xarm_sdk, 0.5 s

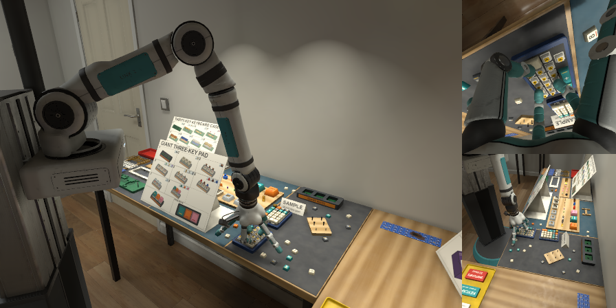R 551 -15 38, 14 14 -98, 68 71 20, 44, tips 0 -23 140, 112 -36 130, 20 28 147, -20 27 146, -113 -37 129. Base. Camera 256 -787 644, 26 90 -34, 96 -29 -2
arm.set_servo_cartesian([550.7, -15.2, 38.3, 168.7, 0.1, 136.1])
arm.set_gripper_position(239)
arm.move_thumb(0.0, -22.7, 140.0)
arm.move_index(111.9, -36.1, 130.1)
arm.move_middle(19.8, 27.6, 146.6)
arm.move_ring(-20.1, 27.3, 146.4)
arm.move_little(-113.0, -36.7, 129.1)
base.move(0.0, 0.0, 0.0)

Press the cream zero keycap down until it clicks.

arm.set_servo_cartesian([546.1, -14.9, 20.7, 168.3, -0.3, 136.0])
arm.set_gripper_position(334)
arm.move_thumb(0.0, -50.9, 150.7)
arm.move_index(114.5, -36.9, 127.6)
arm.move_middle(19.6, 28.0, 146.6)
arm.move_ring(-19.6, 28.0, 146.4)
arm.move_little(-112.9, -36.7, 129.1)
base.move(-0.1, 0.0, 0.0)
